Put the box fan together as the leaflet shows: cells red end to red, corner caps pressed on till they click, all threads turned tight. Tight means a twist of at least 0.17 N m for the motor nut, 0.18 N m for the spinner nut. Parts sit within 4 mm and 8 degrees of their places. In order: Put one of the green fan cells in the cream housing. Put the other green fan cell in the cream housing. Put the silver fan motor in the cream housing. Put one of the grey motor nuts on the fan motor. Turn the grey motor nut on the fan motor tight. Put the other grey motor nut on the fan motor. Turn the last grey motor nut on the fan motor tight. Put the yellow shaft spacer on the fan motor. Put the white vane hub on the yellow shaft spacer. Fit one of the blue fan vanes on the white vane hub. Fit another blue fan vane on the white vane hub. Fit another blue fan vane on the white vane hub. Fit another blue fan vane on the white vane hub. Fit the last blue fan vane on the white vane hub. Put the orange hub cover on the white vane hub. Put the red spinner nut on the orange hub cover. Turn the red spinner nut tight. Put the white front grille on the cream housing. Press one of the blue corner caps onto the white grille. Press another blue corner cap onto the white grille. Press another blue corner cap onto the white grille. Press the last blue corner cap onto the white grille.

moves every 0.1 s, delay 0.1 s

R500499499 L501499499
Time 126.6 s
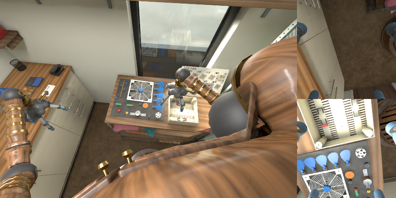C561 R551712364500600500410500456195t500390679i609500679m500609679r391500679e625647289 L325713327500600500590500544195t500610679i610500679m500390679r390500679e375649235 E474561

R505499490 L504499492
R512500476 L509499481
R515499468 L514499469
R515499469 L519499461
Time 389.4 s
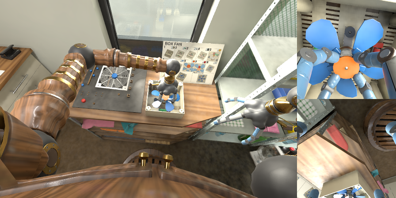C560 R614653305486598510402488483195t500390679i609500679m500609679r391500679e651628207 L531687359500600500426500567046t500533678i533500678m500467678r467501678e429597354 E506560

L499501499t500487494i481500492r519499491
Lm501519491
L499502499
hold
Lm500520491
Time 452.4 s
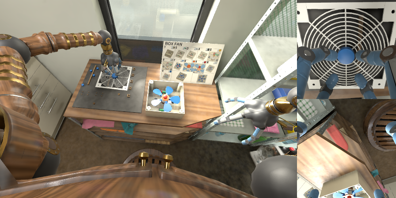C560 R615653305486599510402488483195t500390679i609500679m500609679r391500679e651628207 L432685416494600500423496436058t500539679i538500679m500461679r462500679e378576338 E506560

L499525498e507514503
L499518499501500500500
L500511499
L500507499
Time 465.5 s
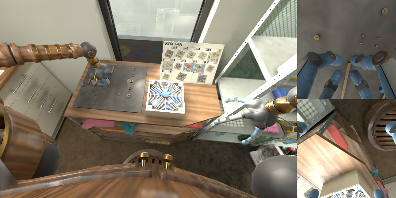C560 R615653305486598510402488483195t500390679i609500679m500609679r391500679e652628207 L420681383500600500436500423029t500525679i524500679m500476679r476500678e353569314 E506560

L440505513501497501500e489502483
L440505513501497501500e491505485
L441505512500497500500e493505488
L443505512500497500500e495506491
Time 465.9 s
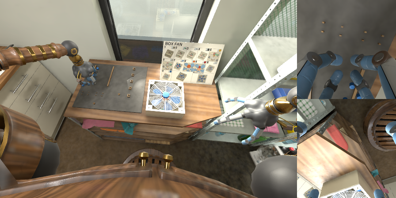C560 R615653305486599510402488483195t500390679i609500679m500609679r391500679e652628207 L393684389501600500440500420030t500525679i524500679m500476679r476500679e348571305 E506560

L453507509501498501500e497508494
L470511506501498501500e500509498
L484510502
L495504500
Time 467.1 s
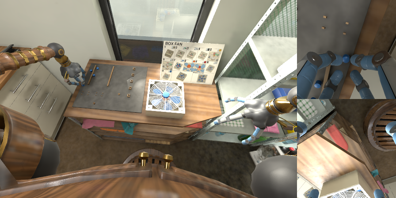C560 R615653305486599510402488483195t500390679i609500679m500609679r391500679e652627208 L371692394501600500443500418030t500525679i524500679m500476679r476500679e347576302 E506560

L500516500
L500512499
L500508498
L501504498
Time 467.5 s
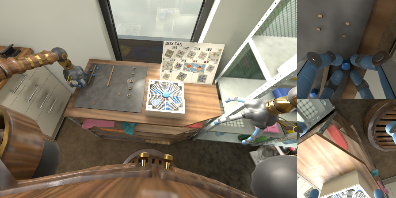C560 R615653305486599510402488483195t500390679i609500679m500609679r391500679e652627207 L371699394501600500443500418030t500525679i524500679m500476679r476500679e348581303 E506560

hold
hold
hold
Lt500497500i497500500m500503500r502500500
Lt500491500i492500500m500508500r508500500
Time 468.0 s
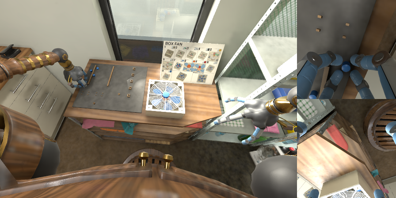C560 R615653305486599510402488483195t500390679i609500679m500609679r391500679e652627207 L371699394500600500443500418029t500525679i524500679m500476679r476500679e348582303 E506560

Lt500493500i494500500m500507500r507500500
Lt500492496i487500494m500513494r512500494
Lt500484491i476500486m500524486r523500486
Lt500480487i471500480m500529480r528500481
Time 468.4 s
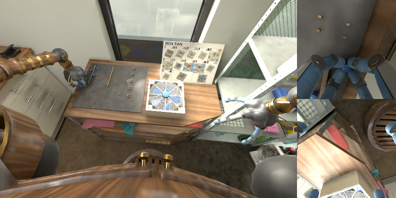C560 R615653305486599510402488483195t500390679i609500679m500609679r391500679e652627207 L371700394500600500443500418013t500516678i517500678m500483678r484500677e348582303 E506560

Li472500482m500527482r526500483
Lm500527482
Lt500482489
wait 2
L500490499e500491503
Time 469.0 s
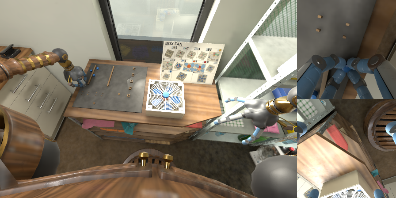C560 R615653305486599510402488483195t500390679i609500679m500609679r391500679e652627207 L371700394500600500443500418011t500515677i516500678m500484677r485500677e348582303 E506560

L503481499
L520480498500502500500
L539484497500504500500
L554487496500505500500e509492517
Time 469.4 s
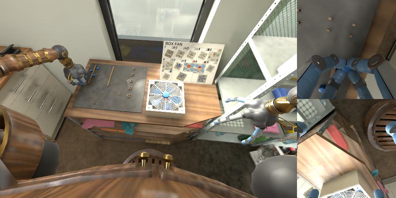C560 R615653305486599510402488483195t500390679i609500679m500609679r391500679e652628207 L377693393500600500441501419011t500515677i516500678m500484677r485500677e348578303 E506560

L562488496500506500500e512491521
L566487495500507500500e515494524
L566488494500506500500e517496525
L565488494499506500500e520497527
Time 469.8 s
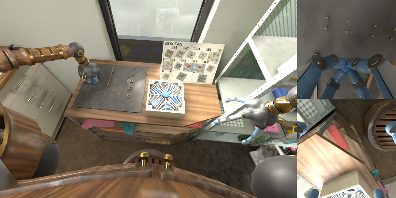C560 R615653305486599510402488483195t500390679i609500679m500609679r391500679e652628207 L405688392500600501434500425011t500515677i516500678m500484677r485500677e352574311 E506560

L565487495499507499500e523497529
L566487496500507499500e526499530
L565488495500506500500e530499532
L565488494500506500500e531498531
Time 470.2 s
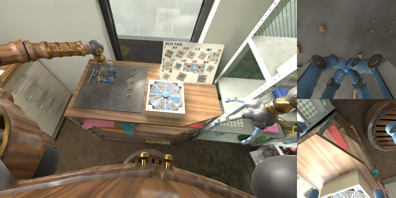C560 R615653305486599510402488483195t500390679i609500679m500609679r391500679e652628207 L434683390500600500427500432011t500515677i516500678m500484677r485500677e361572323 E506560

L565488495500506499500e535502531
L565488495500506499500e537500530
L565488495500507499500e541500530
L565488495500507499500e545503529
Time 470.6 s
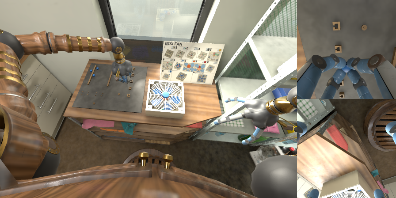C560 R615653305486599510402488483195t500390679i609500679m500609679r391500679e652628207 L463677389500600500421500439011t500515677i516500678m500484677r485500677e376571337 E506560

L565488494500506500500r525501484e546501527
L565488495500506500500e551501526
L564487495500506499500e550501522
L564488495500507499500e551501519
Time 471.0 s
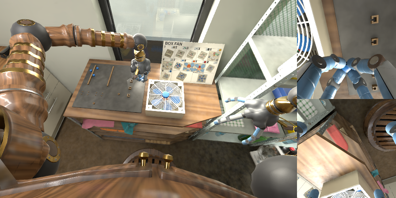C560 R615653305486599510402488483195t500390679i609500679m500609679r391500679e651628207 L493672387499600500415499447011t500515677i515500677m500484677r484500677e397571350 E506560

L564488495500507499500e555501517
L564488495500506499500e556499514
L564487495501506499500e558499511
L564488494501506500500e559502507
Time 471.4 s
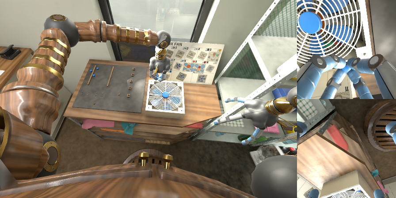C560 R615653305486599510402488483195t500390679i609500679m500609679r391500679e651627207 L522667385500600499410500456011t500515677i515500677m500484677r484500677e421571358 E506560

L563487495501506499500e560500504
L562489495501506499500e560501500
L558493495501506499500e559503497
L539505496501504499500e543507496
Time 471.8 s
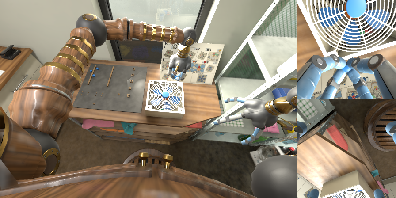C560 R614654305486599510402488483195t500390679i609500679m500609679r391500679e651628207 L551663384500600499406500465011t500515677i515500677m500484677r484500677e448571360 E506560

L518517498501502499500e522513496
L504513500e508510498
hold
hold
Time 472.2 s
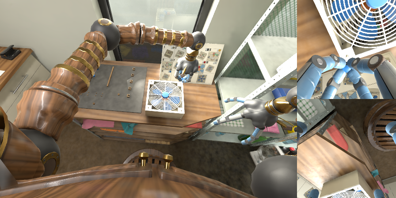C560 R614653305486599510402488483195t500390679i609500679m500609679r391500679e650627207 L559667383500600500405500468011t500515677i515500677m500484677r484500677e460574358 E506560

hold
L500512499
L500524498
L499521498
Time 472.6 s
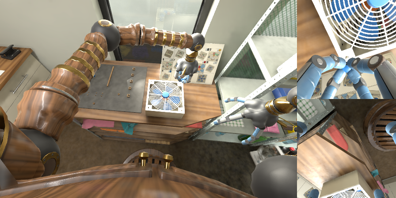C560 R614653305486598510402488483195t500390679i609500679m500609679r391500679e651628207 L559671383500600500405500468011t500515677i515500677m500484677r484500677e460575359 E506560

L498512499
L498508500e505503499
L498508499
L499508499
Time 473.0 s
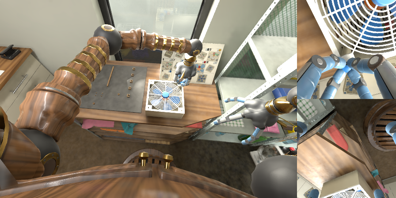C560 R614653305486599510402488483195t500390679i609500679m500609679r391500679e651628207 L559677383500600500405500468011t500515677i515500677m500484677r484500677e461579358 E506560

L499508499
L499507499
hold
L499507499i472500482m500527482r526500483
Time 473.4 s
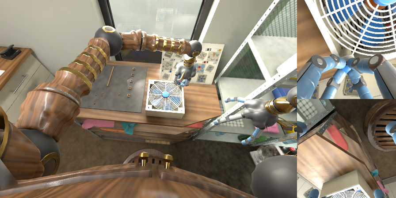C560 R614653305486598510402488483195t500390679i609500679m500609679r391500679e651628208 L560678384500600500405501468011t500515677i515500677m500484677r484500677e462580358 E506560

hold
hold
L499501499
L499497499
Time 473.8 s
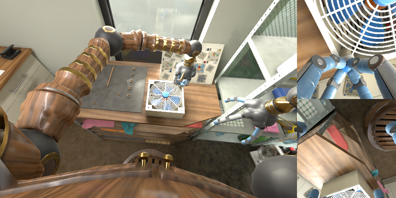C560 R614653305486598510402488483195t500390679i609500679m500609679r391500679e651628208 L560678384500600500405500468011t500515677i515500677m500484677r484500677e462580358 E506560

L499496499
L499496498
hold
hold
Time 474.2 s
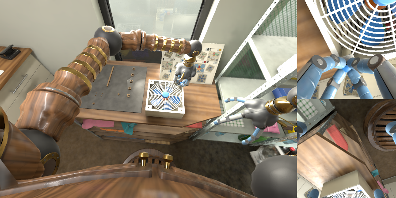C560 R614653305486599510402488483195t500390679i609500679m500609679r391500679e651627207 L559678383500600500405500468011t500515678i515500678m500484677r484500677e461580357 E506560

hold
Lt500488493i481500489m500519489r518500490
Lt500497499i495500498m500505498r504500498
Lt500501500i501500500m500499500r499500500
Lt500501499m500499499
Lt500501499i501500499m500499499r499500499
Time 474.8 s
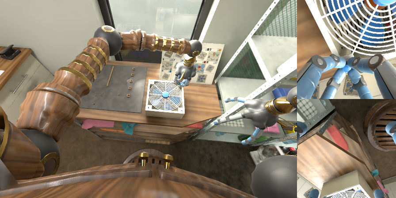C560 R614653305486598510402488483195t500390679i609500679m500609679r391500679e651627207 L559678383501600500405501468015t500517678i517500679m500483679r482500678e461580358 E506560

Lt500502499i502500499m500498499r498500499
Lt500505501i506500500m500495500r495500500
Lt500505501m500495501r494500501
Lt500504501i505500501m500496501r496500501
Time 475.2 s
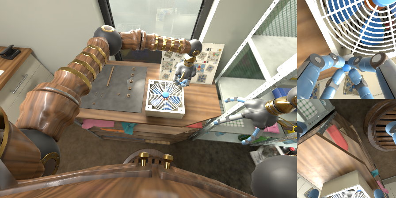C560 R614653305486598510402488483195t500390679i609500679m500609679r391500679e651628207 L559677383501600500405501468020t500520678i519500678m500480677r480500677e461580358 E506560

Lr498500501
Lm500498501
Lt500501500
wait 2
L499496499
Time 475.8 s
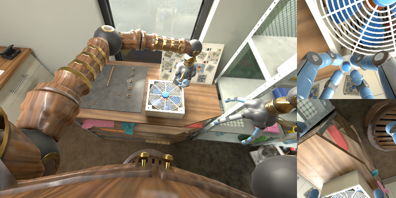C560 R614653305486598510402488483195t500390679i609500679m500609679r391500679e651628207 L559677383500600500405501468030t500525679i524500679m500475679r476500679e461580358 E506560

L499489499
L499482500
L499477499e503486502
L499477499
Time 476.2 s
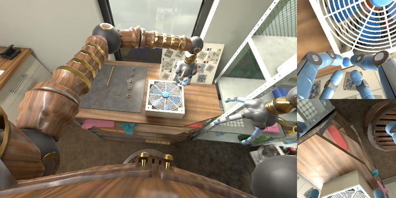C560 R614653305486598510402488483195t500390679i609500679m500609679r391500679e651627207 L559672383501600500405501467030t500525679i524500679m500475679r476500679e460578358 E506560

L499486499
hold
hold
hold
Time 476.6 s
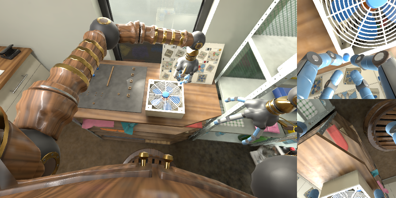C560 R614653305486598510402488483195t500390679i609500679m500609679r391500679e651627207 L559667383501600500405501468030t500525679i524500679m500475679r476500679e460573359 E506560

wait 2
L498499498
hold
L498499499
hold
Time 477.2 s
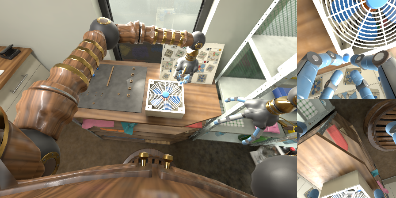C560 R614653305486598510402488483195t500390679i609500679m500609679r391500679e651627207 L559667383500600500405501468030t500525679i524500679m500475679r476500679e459573359 E506560

hold
L483500504500499500500i499500500m500502500
L464502510500498500500t500499500i498500499m500503499r502500499
L448504516500497500500t500495498i492500497m500509496r508500497e458501503
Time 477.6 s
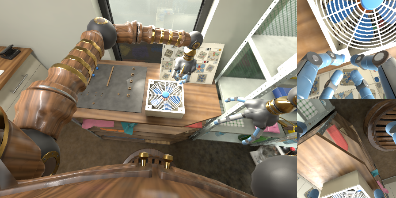C560 R614653305486598510402488483195t500390679i609500679m500609679r391500679e650627207 L554667385500600500406500467029t500525679i524500679m500476679r476500679e456574359 E506560

L440505519500496500500t500499500i499500500m500502499r501500500e454497502
L437506520499496500500t500496498i494500497m500506497r505500497e450498499
L436507520499496500500t500501501i502500502m500497502r498500502e452502497
L437506520500496500500t500499500i498500500m500501500r502500500e452502494
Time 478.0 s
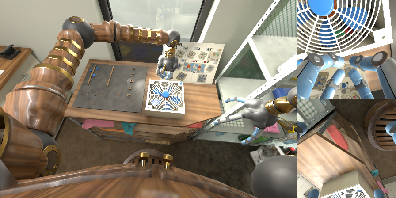C560 R614653305486598510402488483195t500390679i609500679m500609679r391500679e651628207 L528670393501600500408501461019t500521677i519500677m500482676r481500676e435573359 E506560

L437506520500496501500t500496498i494500497m500506497r506500497e456504492
L436506520500496501500t500500501i502500501m500497501r499500501e457501490
L436506520500496500500r496500502e459500489
L436505520500496500500t500503502e462502488
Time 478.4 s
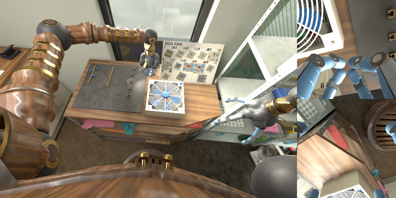C560 R615653305486598510402488483195t500390679i609500679m500609679r391500679e651627207 L500674402500600500410501456019t500520678i518500677m500482677r482500677e413574355 E506560

L436506520500496501500e464503486
L436506520500496501500e469503487
L437506520500496500500e470503486
L437506520500496500500e473504486
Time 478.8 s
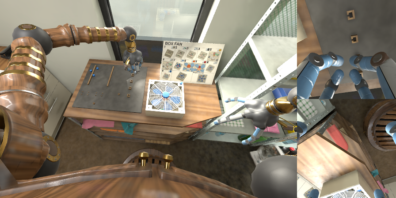C560 R615653305486598510402488483195t500390679i609500679m500609679r391500679e651627207 L472676411500600500413500450024t500522679i521500679m500478678r478500678e396574349 E506560

L436506520500496500500e477505487
L436505520500496501500e480505487
L437505520501496501500e483505489
L438506520501496500500e486506491
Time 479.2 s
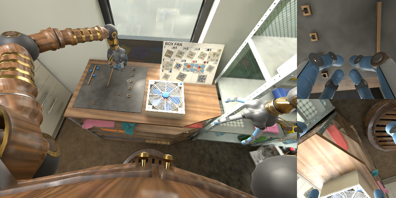C560 R615654305486598510402488483195t500390679i609500679m500609679r391500679e651628207 L443680420500600499416500445024t500522679i522500679m500478678r478500678e384577342 E506560

L437506520500496500500e489507491
L437506520500496501500e494508494
L438506520501496501500e497509496
L438506519501496501500e501509499
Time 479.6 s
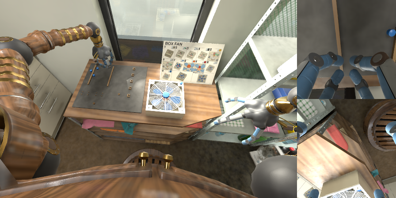C560 R615653305486599510402488483195t500390679i609500679m500609679r391500679e652627207 L415683430501600499420500440024t500522679i522500679m500478678r478500678e379579338 E506560

L442506518501496501500e506510502
L458509513501497501500e510512505
L475512508501498501500e511511505
L489508503
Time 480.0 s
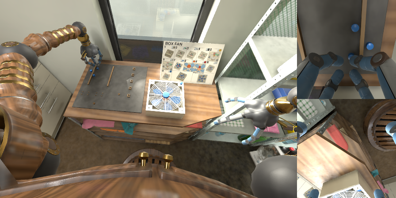C560 R615653305486599510402488483195t500390679i609500679m500609679r391500679e652628207 L393687437501600499423500436024t500522679i522500679m500478678r478500678e380583338 E506560

hold
hold
hold
hold
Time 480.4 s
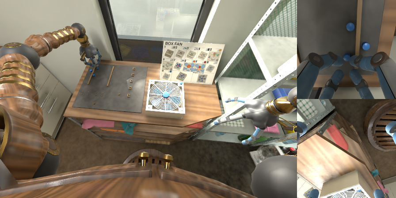C560 R615653305486599510402488483195t500390679i609500679m500609679r391500679e652628207 L391688437500600500423500436024t500522679i522500679m500478678r478500678e381585338 E506560

L501499500
L502499500
hold
hold
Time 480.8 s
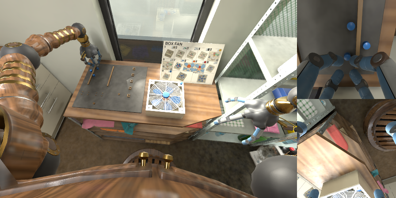C560 R615653305486599510402488483195t500390679i609500679m500609679r391500679e652628207 L392688437500600500423500436024t500522679i522500679m500478678r478500678e381585338 E506560

hold
L500511499
L500522499
L500522498
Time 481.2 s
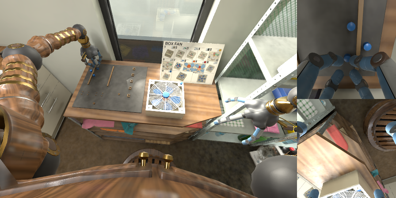C560 R615653305486599510402488483195t500390679i609500679m500609679r391500679e652627207 L392692438500600500423500436024t500522679i522500679m500478678r478500678e382586339 E506560

L500516499
L500510499
L501507498
L500503499
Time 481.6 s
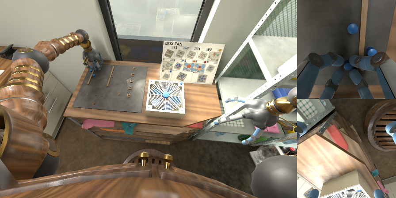C560 R615653305486599510402488483195t500390679i609500679m500609679r391500679e652628207 L392699437500600500423500436024t500522679i522500679m500478678r478500678e385591339 E506560

L499501499
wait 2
Lt500495500i495500500m500504500r504500500
Lm500509500
Lt500495500i495500500m500504500
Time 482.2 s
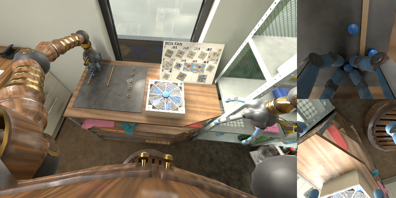C560 R615653305486599510402488483195t500390679i609500679m500609679r391500679e652628207 L392699437500600500423500436022t500520679i521500679m500479679r479500678e385592339 E506560

Lt500495500i494500500m500505500r504500500
Lt500500499i499500500m500499500r502500501
Lt500493495i489500493m501512493r510500494
Lt500486491i480500486m501523486r520500487
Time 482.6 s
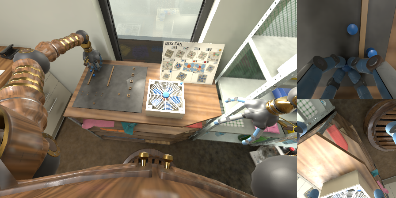C560 R615653305486599510402488483195t500390679i609500679m500609679r391500679e652628207 L392699437500600500423500436015t500517680i517500680m499482680r482500680e385592339 E506560

Lt500483490i476500484m500526484r523500484
Lt500482489i474499483m500527482r525500483
Lt500481489i473499482m500528482r526500483
Lm500528481r526500482
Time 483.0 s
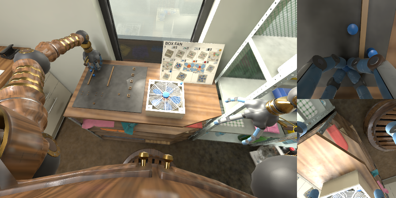C560 R615653305486599510402488483195t500390679i609500679m500609679r391500679e652627207 L392699437500600500423500436011t500515678i515500678m500484678r484500678e386592339 E506560

hold
hold
L500490499
L503482497t500482489i474500483m500527482r525500484
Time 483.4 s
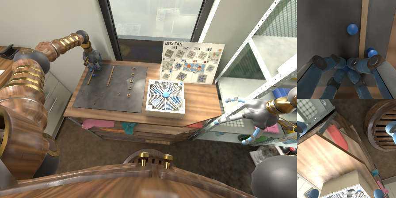C560 R615653305486599510402488483195t500390679i609500679m500609679r391500679e652628207 L392699437500600500423500436011t500515678i515500678m500484678r484500677e386592339 E506560

L514481490500501500500e489485497
L528486480500502500500e484485493
L540488472500503500500e483486491
L549489466499503499500e486488492
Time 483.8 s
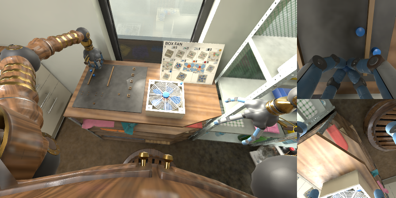C560 R615653305486599510402488483195t500390679i609500679m500609679r391500679e652628207 L398692433499600501423500437011t500515678i515500678m500484678r484500678e379586336 E506560

L552490464499503499500e490490494
L553490464499503499500e496491499
L553490464499504499500e500491502
L553490464499504499500e503493504
